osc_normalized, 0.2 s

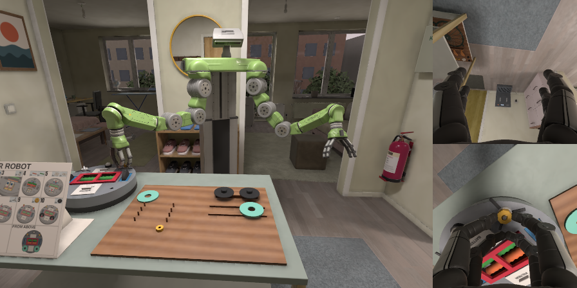R 277 -657 96, 0 0 -100, 82 57 0, 20, tips 18 -18 147, 18 18 147, -18 6 144, -18 -6 144. L 550 454 73, 41 -14 -90, 32 95 0, 126, tips 18 74 147, 18 -74 147, -18 -74 147, -18 74 147. Base. Camera 1327 -557 506, -89 33 -31, 35 94 -1

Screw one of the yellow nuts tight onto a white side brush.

[-0.039, -0.015, 0.000, -0.002, -0.004, -0.607, 0.92, 0.000, 0.000, 0.000, 0.000, 0.000, 0.000, 0.000, 0.000, 0.000, 0.000, 0.000, 0.000, 0.000, 0.000, 0.000, 0.000, 0.000, 0.000, -1.00, 0.000, 0.000, 0.000, 0.000, 0.000, 0.000, 0.000, 0.000, 0.000, 0.000, 0.000, 0.000, 0.000, 0.000, 0.000]
